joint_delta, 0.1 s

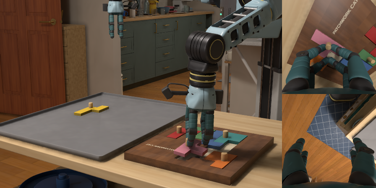R joints 99 40 -91 85 -85 96 135, 517 -212 1029, 1 -1 -100, 0 100 -1, 112, tips 19 -66 131, 19 66 131, -19 66 131, -19 -66 131. L joints 81 80 -107 52 -70 69 -129, 373 649 852, 5 -4 -100, -11 -99 4, 7, tips 19 10 130, 19 -13 130, -19 -5 128, -19 5 128. Torso joints 690. Base. Camera 609 1587 1188, -11 -97 -23, -99 11 -1

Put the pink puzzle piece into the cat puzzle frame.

Ri500500500m500500500r500500500 L502504499513487494507493t500481490i500534478m500525482r500475482 B500500500
